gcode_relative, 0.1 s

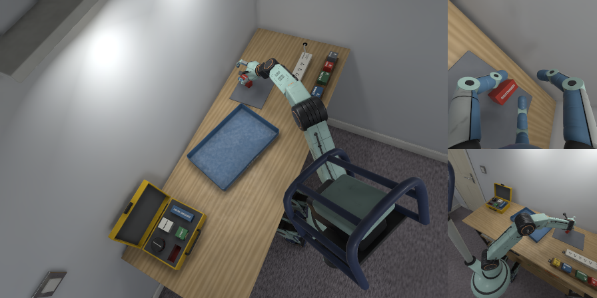R 601 -449 1002, 77 -22 -60, 4 -92 40, 58, tips 0 -37 146, 32 18 147, -32 18 147. Base. Camera 123 391 2085, 30 -33 -90, -89 -44 -14

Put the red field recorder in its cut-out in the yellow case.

G91 G1 X0.0 Y-10.5 Z-12.4 A-0.1 B0.0 C-1.4 S57.9
